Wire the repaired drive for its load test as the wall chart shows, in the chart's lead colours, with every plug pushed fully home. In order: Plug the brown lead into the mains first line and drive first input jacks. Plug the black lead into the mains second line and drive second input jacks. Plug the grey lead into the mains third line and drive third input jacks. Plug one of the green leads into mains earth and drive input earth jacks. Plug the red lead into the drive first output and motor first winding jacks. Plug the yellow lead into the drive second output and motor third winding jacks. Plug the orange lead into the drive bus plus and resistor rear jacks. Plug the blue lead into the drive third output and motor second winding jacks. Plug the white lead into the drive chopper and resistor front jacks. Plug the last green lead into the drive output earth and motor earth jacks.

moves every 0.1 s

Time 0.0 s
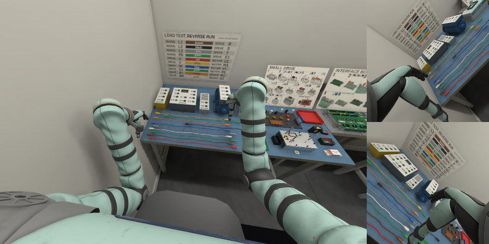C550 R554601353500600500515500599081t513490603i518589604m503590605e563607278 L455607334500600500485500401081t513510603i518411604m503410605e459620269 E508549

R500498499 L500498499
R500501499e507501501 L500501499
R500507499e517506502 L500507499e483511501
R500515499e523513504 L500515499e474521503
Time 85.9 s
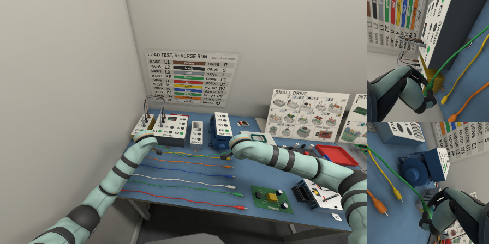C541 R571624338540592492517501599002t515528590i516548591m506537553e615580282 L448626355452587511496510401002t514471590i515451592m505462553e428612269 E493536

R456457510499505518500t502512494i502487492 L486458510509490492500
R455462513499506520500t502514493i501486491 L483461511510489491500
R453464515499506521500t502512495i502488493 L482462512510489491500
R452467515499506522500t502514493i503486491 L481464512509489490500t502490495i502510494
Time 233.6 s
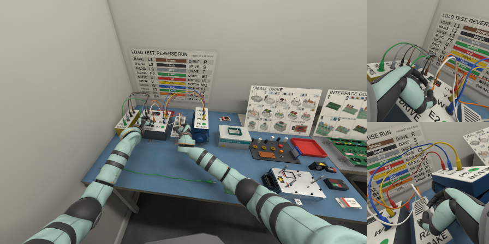C541 R496625384438540567574501568002t515528590i516548592m506538552e559610287 L456618389566538565570500429002t514472590i515451591m506462552e429610271 E493536

Re502497503
L500498498
hold
hold
R500501499 L501501499
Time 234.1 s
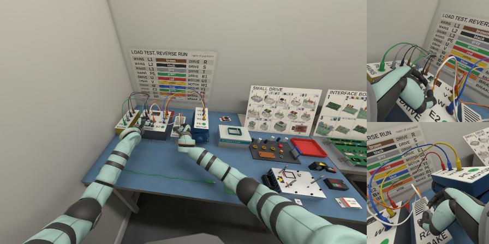C541 R496625384438540567574501568002t515528590i516548592m506538552e559610287 L456618389566538565570500429002t514472590i515451591m506462552e429610271 E493536

R500504499501500500500 L501504499
R500507499 L501506499
R500509499 L501508499
R501507499 L501507499
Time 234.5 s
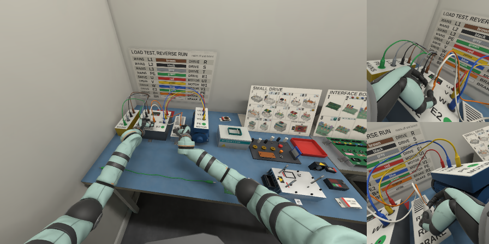C541 R495628384438539568574500568002t515528590i516548592m506538552e558610287 L456621389566538565570500429002t514472590i515451591m506462552e430611271 E493536

R501505499 L501505498
R500503499 L500503498
R500503498 L500503499
hold
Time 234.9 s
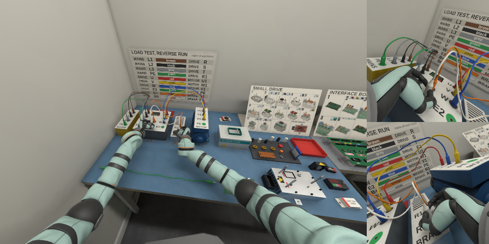C541 R495631384438539568574500568002t515528590i516548592m506538552e558611287 L456624389566538565570500429002t514471590i515451591m506462552e431611271 E493536

R501500499t500509496i501491495
R501500500t501511495i502489494 L500500499t502491496i502509494m500500501
Rt501513493i503487492 Lt502489495i502511493
Rt501515492i503486491 Lt502488494i503512492
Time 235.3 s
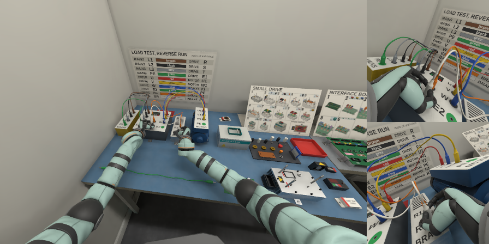C541 R496631384438539568574500568002t515529590i515548592m506538552e558611287 L456624389566538565570501429002t515471590i516451591m506462552e431611271 E493536

Rt502516491i504484490 Lt501489495i501512493
Rt502518490i504483488 Lt501491496i499508495m500500499
Lt501493497
Lt502491496i501510494
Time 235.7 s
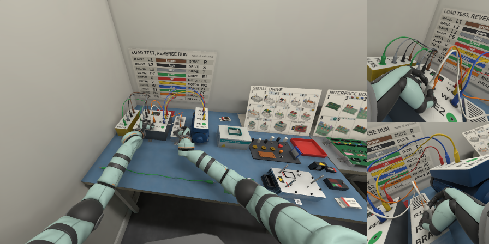C541 R496631384438539568574500568002t515529590i515548592m506538552e558611287 L456624389566538565570500429002t515471590i517452591m506462552e431611271 E493536

Li500509495
Lt500493497i499507496
Rt502520488i504481486 L500499500499500500500t500492497i499508496
R500500499t503521486i505480484 L501499500497500502500t501490496i501510494m500500501
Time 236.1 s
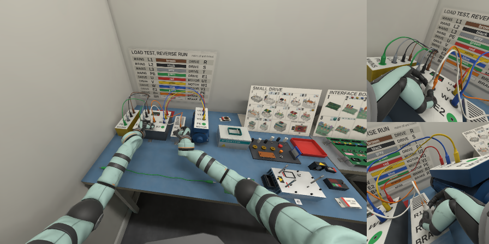C541 R496631384438539568574500568002t515529590i515548592m506538552e558611287 L456624389566538565570500429002t515472590i515451591m506462552e430611271 E493536

R500501499t503522486i505479484 L501500499495500504500t502487494i503512492
R501502499500500499500 L501501499492500506500t502485492i503514490
R501502499 L500501500490500508500t502483491i504516489
R501503500499500499500 L500502500490501508500t502482489i504518486e497490510
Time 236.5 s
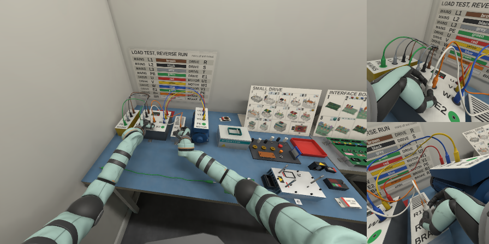C541 R496632384438540568574499568001t515529590i516548592m506538552e558611287 L456625389563548561570499429002t515471589i515451591m506462553e430609274 E493536

R500503500 L500504499491500507500t503480488i505520485
R501505500500500499500 L500506499494500505500
R501509499 L499508499497500502500t503480488i505521484
R501511500 L499511499
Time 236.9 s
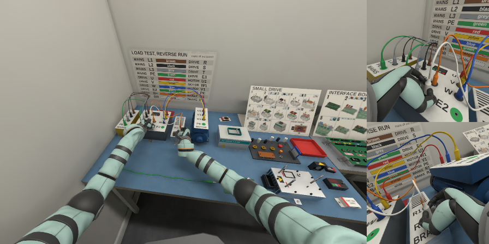C541 R495634385438540568573499568001t516530589i516548592m506538552e556611288 L456627390559560555570497428000t516470589i515451591m506462553e430606277 E493536

R501513501 L498514500
R501512501 L497514500t501481489i505520485
R502513501 L496512499i504517487
R502512501 L494510497t500482488i504517489
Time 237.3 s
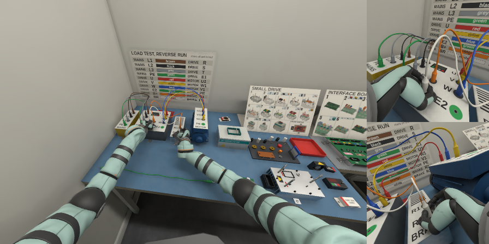C541 R494636385438540567573499568001t518529589i516548591m506538552e555610288 L456629391558560555570498428000t519465588i516457589m505462553e431606278 E493536

R502508501t500517491i503484489 L494509497
R501503500t500506498i501494497 L494503496t499487492i503512493m500500502
R500497499t500499500i500500501 L495498495t497497497i501502498m500501506
R500496499t499499500i499501500e504500501 L495497495t496509501i499490501m500500506
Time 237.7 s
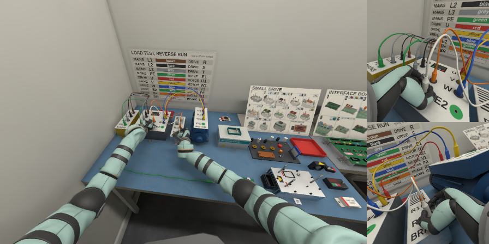C541 R495636384438541567573499568003t519528589i516548592m506538552e555611287 L457629390558561554570497428000t519465590i516458590m505463554e431606277 E493536

Rt499499500i499502500e503498503 L495497495t496512501i498486501m500501508
Rt499499500i499503500 Lt495512501i497485501m500500507
Rt499495501i500506500m500499502 Lt496509500m500501505
Rt498494501i500507499m500499505 Lt498504500i499498500m500499504
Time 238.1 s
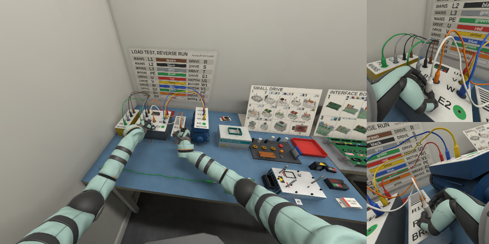C541 R496635384438541567574499568007t518526589i515552592m506538552e557610287 L456628389558560554570497429012t514477591i514442591m505464563e431607275 E493536

Rt498497501i500505499m500499507 L501498499500500500500t501500500i500502500m500499502
Rt498500501i500502500m500499506 Lt501498500m500499501
Rt498502500m500500505 Lm500500499
Lm500500498
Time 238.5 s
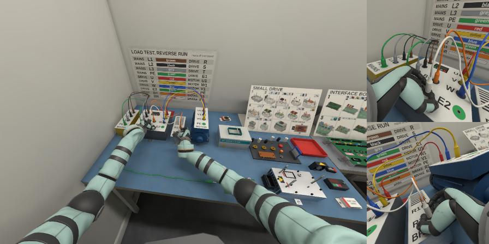C541 R495635384438541567573499568011t515523591i515556592m506536560e557610287 L456628388558561554570497429011t514477591i514444591m505463564e431607275 E493536

Rm500500502
hold
Rm500500501
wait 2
L500496499502500498500
Rt500499500 L500493498505500496500
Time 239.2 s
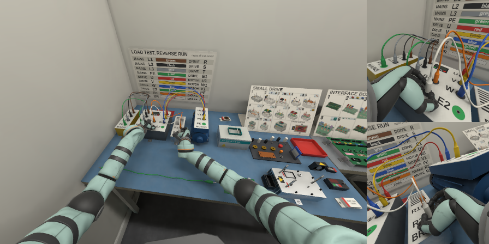C541 R495635384438541567573499568010t515524590i515556592m506537562e557610287 L456628388558560555570497429011t514477591i514444591m505463563e431607275 E493536

L499491497508500494500
L499488497509500493500
L499487497510500492500
L499487498510500492500
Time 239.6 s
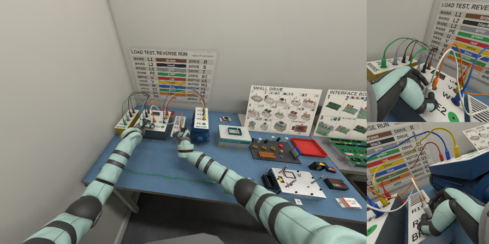C541 R495635384438541567573499568011t515523590i515556592m506537562e557610287 L456623388564545562570499428011t514477591i514444591m505463563e429610272 E493536

L499490498508500493500
L500492498506500495500
hold
hold
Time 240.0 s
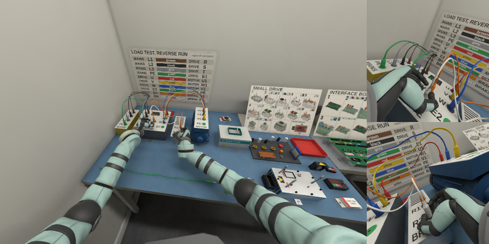C541 R495635384438541567573499568011t515523590i515556592m506537562e557610287 L456620388567535565570500428011t514477591i514444591m505463563e429611270 E493536

L501499499501500500500
hold
hold
L500498499t500498500i500503500
L499499500t500499499i500502499
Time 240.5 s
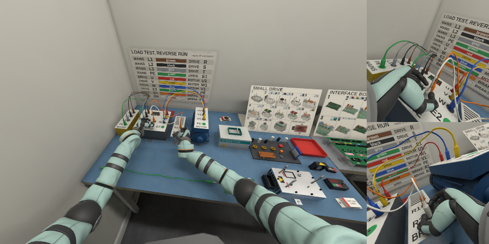C541 R495635384438541567573499568011t515523590i515556592m506537562e557610287 L456620388567534566570500428010t514477591i514445591m505463563e429611270 E493536

Lt500493497i501507497m500500498
Lt500497500i500504500m500501500
Lt500497501i500504501
Li500503502m500500501
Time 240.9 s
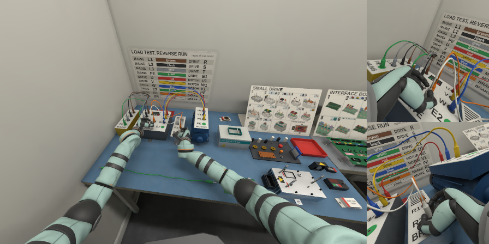C541 R495635384438541567573499568011t515523590i515556592m506537562e557610287 L455620388567534566570501428003t514472590i515450591m505464562e429611270 E493536

Lt500499501i500504501
L501499499t500498500i500505500
Lt500496500i500505500
Li501505499
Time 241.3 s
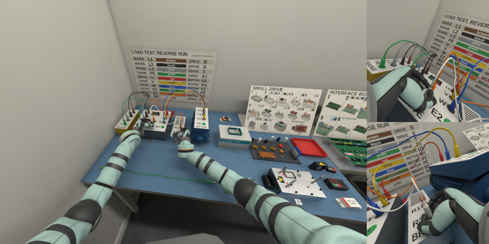C541 R495635384438541567573499568011t515523590i515556592m506537562e557610287 L455620388567534566570501428000t514471591i515454592m505464562e429611270 E493536

Lt501497498i501504498
Lt501490494i502510493m500500498
Lt502484489i503515488m500500497
Lt502481488i503517487
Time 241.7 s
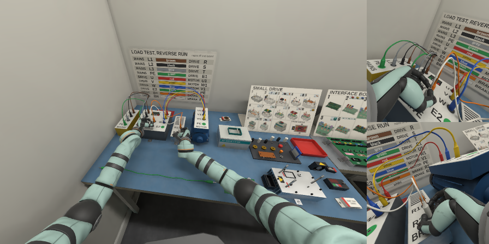C541 R495635384438541567573499568011t515523590i515556592m506537562e557610287 L456620388567534566570500428000t515470590i517455592m505463561e429611270 E493536

Lt502482489m500500497
L499500498i503516488m500500497
L499501498
L499502498m500500497
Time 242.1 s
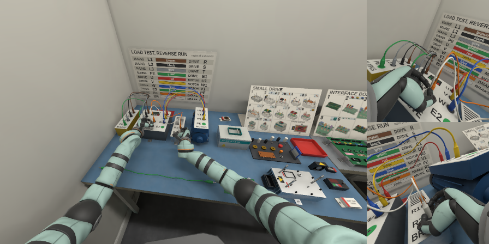C541 R495635384438541567573499568011t515523590i515556592m506537562e557610287 L455620388567534566570501428000t515469590i516456591m505463557e429611270 E493536

R500498499 L499503499
L499505499
L499507499m500500498
L499510499
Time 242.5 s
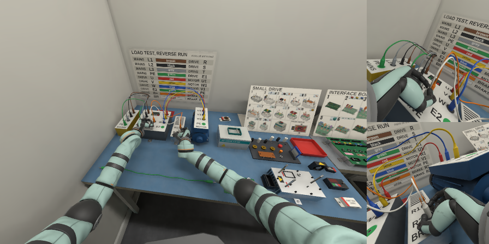C541 R495635384438541567573499568011t515523590i515556592m506537562e557610288 L455620389567533566570501428000t515469590i516456591m505463555e429611271 E493536

L499513500
L498515500m500499498
L498513500
L497515499
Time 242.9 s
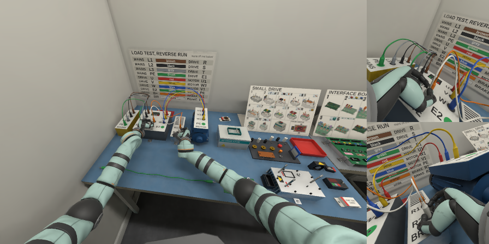C541 R495635385438541567573499568011t515523590i515556592m506537562e556610288 L455622390568533566570501428000t516469589i516456591m505463553e430611272 E493536

hold
L497515499
hold
hold
L498509498t501485492i502514491m500500501
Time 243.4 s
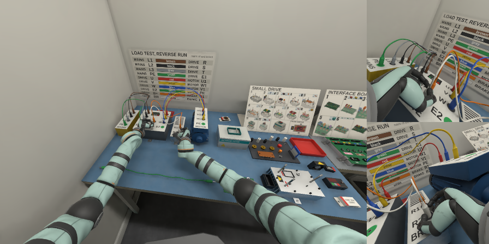C541 R495635385438541567573499568011t515523590i515556592m506537562e556610289 L455622391567533566570502428000t516469589i516456590m505462552e429610273 E493536

L498504497t500492496i501507496m500501504e497502496
L498503497t499504500i499493500m500502507e496502497
Lt499508501i498489501m500500506e498501498
Lt498509501i498488500m500500505
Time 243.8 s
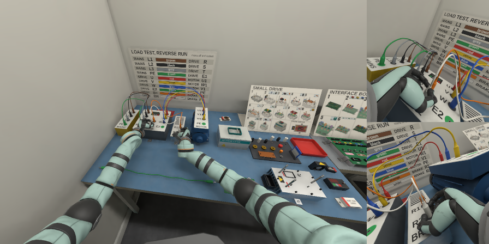C541 R495635384438541567573499568011t515523590i515556592m506537562e557610287 L456623389567535566570500428002t516472590i516451591m505464558e429611270 E493536

L499498497t497508501m500499504
Lt498504501i499497500m500500503
Lt500500501i500501500
Lt501498500
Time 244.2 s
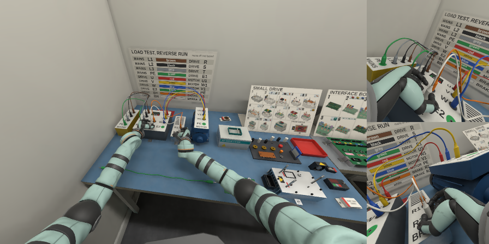C541 R495635384438541567573499568011t515523590i515556592m506537562e557610287 L456623388567534566570500428013t514479591i514443591m505463562e429611270 E493536

hold
hold
R505493485500501499500 L493494488502499502500
R510486471500502498500 L486490476504499505500
R509484463500503495500 L486488471506499510500
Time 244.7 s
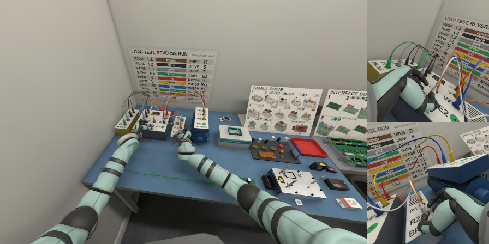C541 R497633379439542568574498567011t515523590i515556592m506537562e561614282 L453622384566535567570503429010t515477591i515445591m505463562e427614264 E493536

R505484462499503492500e507513480 L490488472506498515500
R505485468499501490500e507508486 L492489479502496520500
R507487475498499489500e508506490 L493490486497495524500
R509488480498498489500e508504492 L494491490495495525500
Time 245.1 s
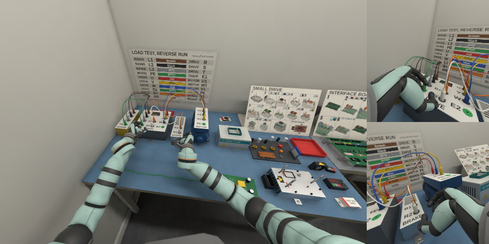C541 R500627366447550568575490566011t515523590i515556592m506537562e565619275 L448617375552547571569525432010t515477591i515445591m505463562e426619258 E493536

R509487482498498489500e508502494 L495490491494495525500
R509487483498498489500e508501496 L496489492494494525500
R509488484497497489500 L495490492493494525500
R510488485497497489500 L495491493493495524500
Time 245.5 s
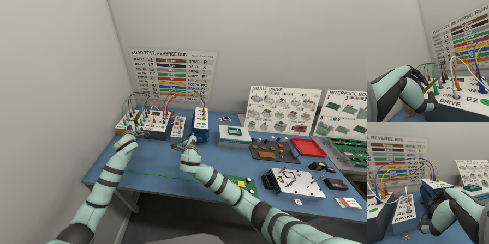C541 R504622357455562564569479569011t515523590i515556592m506537562e568620273 L444614371520571568560546435010t515477591i515445591m505463562e427618259 E493536

R510488485498497489500 L496491494493495524500e502495510
R510488485497496488500 L495492493492495525500e501495510
R510489484496496488500 L493493492491495525500e500495509
R511491482495496487500 L491495490490497524500
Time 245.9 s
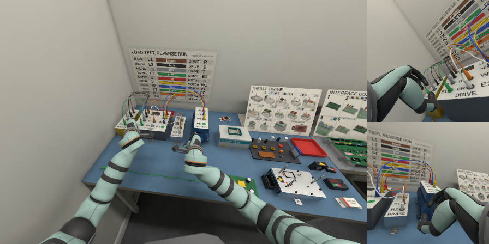C541 R509618350463572558560471574011t515523590i515556592m506537562e571620271 L440611368486580559545558432010t515477591i515445591m505463562e427616262 E493536

R513492481494496485500 L488496487489499523500
R514493478492496483500e501501497 L485498484487501522500
R515496476490496481500 L481502480484503520500
R516500475488496480500 L477505476482506516500
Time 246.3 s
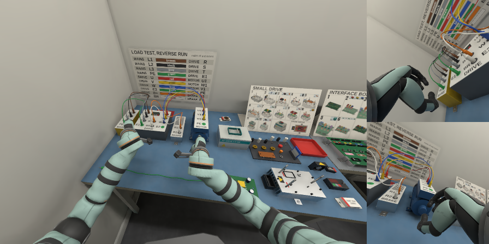C541 R516616340480586547547466582011t515523590i515556592m506537562e572621268 L433611360459580543524555420010t515477591i515445591m505463562e423616261 E493536

R516504474486496479500 L474509473480508512500
R515508473485496479500 L471512471479509507500e474498485
R515511474484496479500 L470514470478510503500e472497483
R515514475483497479500 L470516469478511500500e474496482
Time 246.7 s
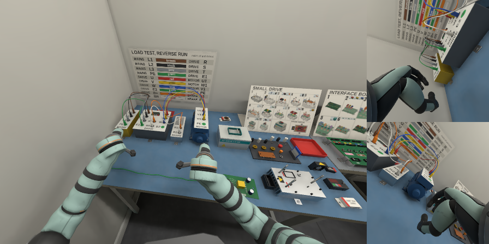C541 R524620328507596526531473591011t515523590i515556592m506537562e567625262 L420617347454585523505529404010t515477591i515445591m505463562e412615254 E493536

R515517475483497479500 L470519469478512499500
R515521475483497479500 L470523470480512500500
R514524477484497480500 L472526472483512502500
R512526480486498483500e499503487 L477529477489511503500
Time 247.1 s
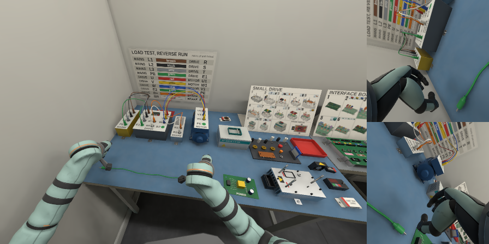C541 R532629317536593503520489597011t515523590i515556592m506537562e563627254 L407628334455589506487500401010t515477591i515445591m505463562e400613244 E493536

R509526485488498487500 L483529483496509504500
R506523491491499492500 L490526490502507504500
R503518495495500496500 L496520495505504503500
R502509498498500498500 L500510498504502502500
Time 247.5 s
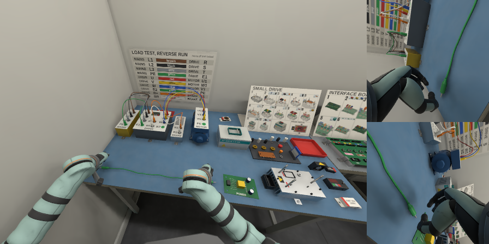C541 R535639313549587492518499598011t515523590i515556592m506537562e564628251 L402639329452587509477498403010t515477591i515445591m505463562e395612234 E493536

R501502499499500500500
hold
hold
R501503500500499500500 L501503500501496500500
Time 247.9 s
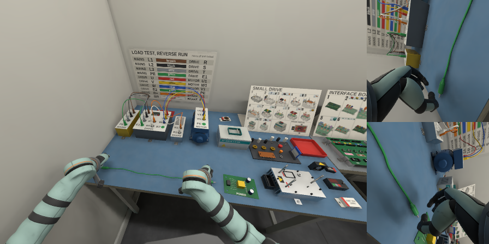C541 R535640312550586491518500598011t515523590i515556592m506537562e564628251 L401641329451586512476500403010t515477591i515445591m505463562e395612233 E493536

R501508500500497500500 L501508501501492500500
R502512500500496500500 L502512501500488500500
R502515500500496501500 L502513501500487500500
R502514499500497501500e516497507 L502512500500492500500
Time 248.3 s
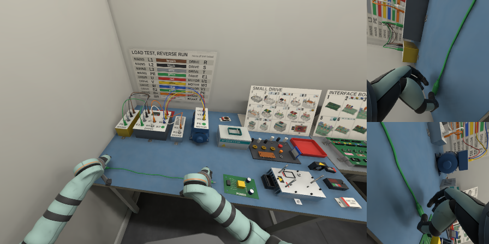C541 R535646313550586493512500599011t515523590i515556592m506537562e569627252 L401646330450586504491500400010t515477591i515445591m505463562e402617235 E493536

R502511499 L501510499500497500500
R500507499 L500507499
R499503499 L500504499
R500501499
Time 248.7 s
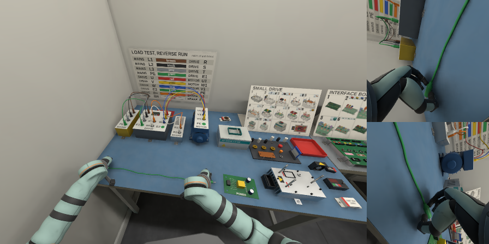C541 R535650313550586494511500599011t515523590i515556592m506537562e572627254 L402650330450586503494500400010t514477590i515445591m505463562e403618235 E493536

Ri500499500
R501501500500500500500 Lt500501500
Lt500498499i500504499m500500499
Lt501494498i501507498m500500497
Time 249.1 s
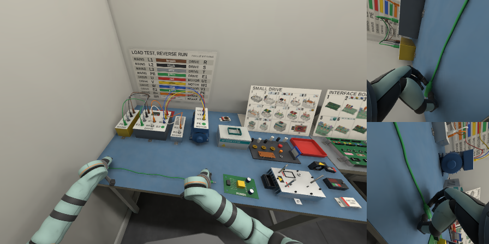C541 R535650313550586494511500599011t514523590i515556591m506537562e573626254 L402650330450586503494500400010t514476590i515445591m505463562e403618235 E493536

Ri499499501 Lt501493497i501508497
Rt500502501i500498501 Lt501492498i501507498m500500497
Rt500505501i500496501 Lt501489496i502510496m500500497
Ri500495500
